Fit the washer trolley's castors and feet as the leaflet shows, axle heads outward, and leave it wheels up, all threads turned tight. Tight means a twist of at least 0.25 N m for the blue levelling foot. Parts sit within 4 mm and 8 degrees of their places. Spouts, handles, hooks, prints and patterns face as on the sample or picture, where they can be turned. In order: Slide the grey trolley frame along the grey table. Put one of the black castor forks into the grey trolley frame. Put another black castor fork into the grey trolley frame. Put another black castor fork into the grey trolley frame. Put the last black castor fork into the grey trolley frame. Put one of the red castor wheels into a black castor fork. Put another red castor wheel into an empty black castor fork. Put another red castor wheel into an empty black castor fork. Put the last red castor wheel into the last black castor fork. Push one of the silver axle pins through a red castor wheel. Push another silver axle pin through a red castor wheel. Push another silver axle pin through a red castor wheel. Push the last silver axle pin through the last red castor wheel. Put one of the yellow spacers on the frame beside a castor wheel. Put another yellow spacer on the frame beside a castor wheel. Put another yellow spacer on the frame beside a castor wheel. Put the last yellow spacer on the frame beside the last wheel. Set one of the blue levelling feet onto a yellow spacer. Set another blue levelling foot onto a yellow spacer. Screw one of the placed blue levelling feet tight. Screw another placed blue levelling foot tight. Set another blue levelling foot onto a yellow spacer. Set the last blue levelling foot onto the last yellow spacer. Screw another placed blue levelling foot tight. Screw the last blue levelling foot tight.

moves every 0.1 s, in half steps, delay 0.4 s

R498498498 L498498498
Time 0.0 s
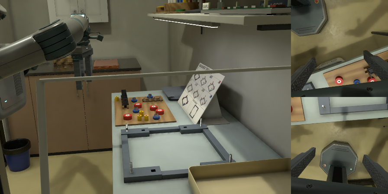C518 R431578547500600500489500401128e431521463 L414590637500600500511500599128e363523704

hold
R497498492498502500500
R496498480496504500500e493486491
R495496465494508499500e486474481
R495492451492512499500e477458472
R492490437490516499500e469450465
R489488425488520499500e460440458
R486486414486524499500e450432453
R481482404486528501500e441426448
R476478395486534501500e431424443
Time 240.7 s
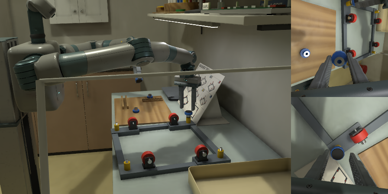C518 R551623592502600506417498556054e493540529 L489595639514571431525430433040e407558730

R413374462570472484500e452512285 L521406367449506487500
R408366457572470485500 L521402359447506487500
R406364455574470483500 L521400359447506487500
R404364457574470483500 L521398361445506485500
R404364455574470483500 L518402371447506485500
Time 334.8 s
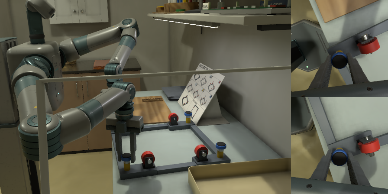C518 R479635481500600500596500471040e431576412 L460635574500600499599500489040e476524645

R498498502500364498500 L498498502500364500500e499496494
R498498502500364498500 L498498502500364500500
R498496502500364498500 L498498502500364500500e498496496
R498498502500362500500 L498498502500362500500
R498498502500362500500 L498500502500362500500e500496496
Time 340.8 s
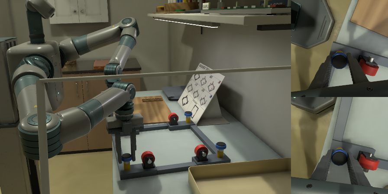C518 R479636481500600500597500523040e431575411 L460636574500600500586500552040e476523644

hold
L498498502500462500510e498494496
L498498502500422500509
L498498502500392500500
L498500502500386500500e500500498
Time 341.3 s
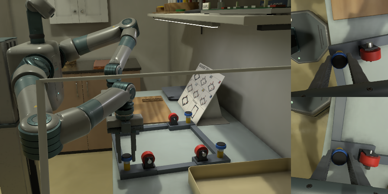C518 R479636480500600500598500518040e431576411 L460636574500600500599500515040e476524644

L498500502500384500500
L498498502500384500500
L498498502500384500500e500498498
L498498502500384500500
L498498502500384500500
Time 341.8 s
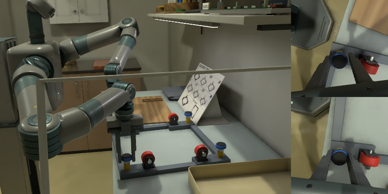C518 R479636480500600500598500518040e431576411 L460636574500600500577500563049e476523644

L498500502500384500500e500498498
L498500502500384500500
L498498502500392500500
L498498502500424500500
L498498502
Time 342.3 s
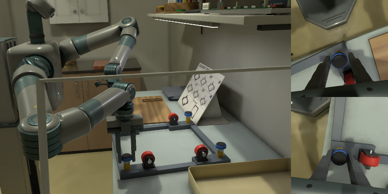C518 R479636481500600500598500517040e431576411 L460636574500600500501500600049e476523643

L498498502500488498500
hold
hold
hold
L498500502500546500460e500498498
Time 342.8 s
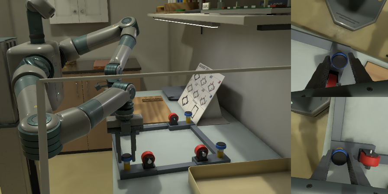C518 R479636481500600500599500517040e431576411 L460636574500600500438500578049e476522643

L498500502500592500460
L498500502500626500460
R498498502500504500500 L498500502500634502500e502506504
L498500502500636502500
L498500502500638500500e500500498
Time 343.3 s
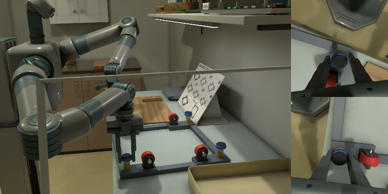C518 R479636481500600500599500517040e431576411 L460636574500600500441500581040e476522643

L498500502500640500500
L498500502498644500500
L498500502500644500500e502506502
L498500502500636500500
L498500502500598500500
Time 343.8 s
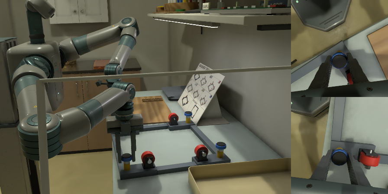C518 R479636481500600500599500517040e431576411 L460636574500600500532500595040e476523643

L498500502500554500500
hold
hold
hold
R498498502500458500522 L498500502500460498522e500498496
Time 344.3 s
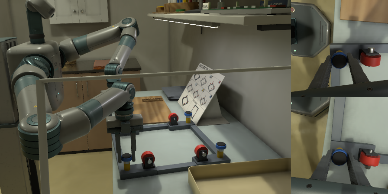C518 R479636481500600500599500516040e431576411 L460636574500600500594500534041e476523644

R498498502500412500500 L498500502500414498500
R498498502500376500500 L498500502500376498500e500496496
R498494502500374500500 L498496502500374500500
R498478502500410500500 L498480502500410500500
R498456500500452500500 L498458504
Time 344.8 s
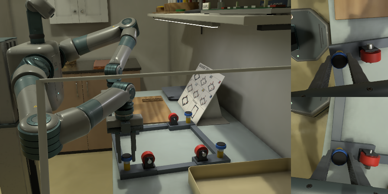C518 R479636481500600501598500521052e430576411 L460636574500600500597500525045e476523644

R501422494e508470499 L499428514500486500500e477448532
R502398484 L501410532e465434553
R505390468 L506410567e453438590
R506398456 L510424601e444456623
R506418456 L514440626e436474645
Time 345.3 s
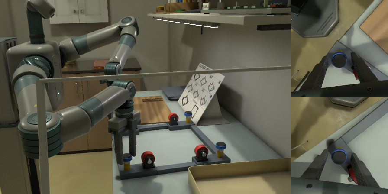C518 R479633481500600501557500582062e431574411 L460633574500600500554500584062e476521644

R505442466 L516450632e428486648
R502468478498500500500 L514458626e427494634
L512466612e429500616
L508472587e442500585
L506480563e458502558
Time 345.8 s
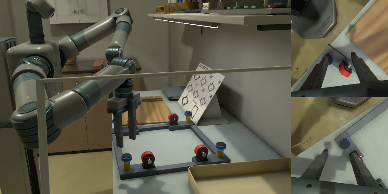C518 R481612474500600501556499583062e429566409 L462616589500600500553500585062e465510664

R498498502 L503488534
hold
hold
hold
hold
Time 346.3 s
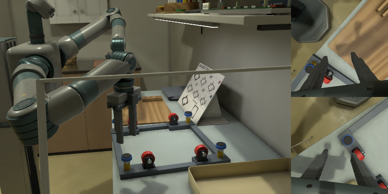C518 R481608471500600500556500583062e428564409 L465609610500600499553500585062e450509688

hold
L498498504
hold
hold
hold
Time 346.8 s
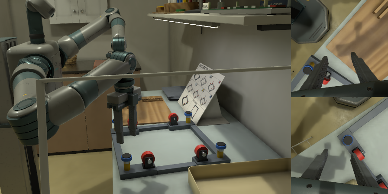C518 R481608471500600500556500583062e428564409 L465608613500600500553500585062e449509690

hold
hold
hold
hold
hold
hold
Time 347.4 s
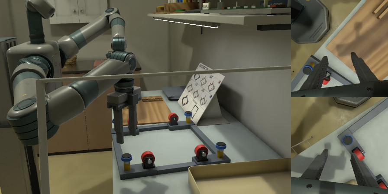C518 R481608471500600500556500583062e428564409 L465608613500600500553500585062e449509690

hold
hold
hold
hold
hold
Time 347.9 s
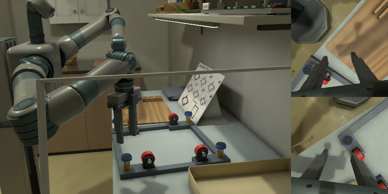C518 R481608471500600500556500583062e428564409 L465608613500600500553500585062e449509690

done
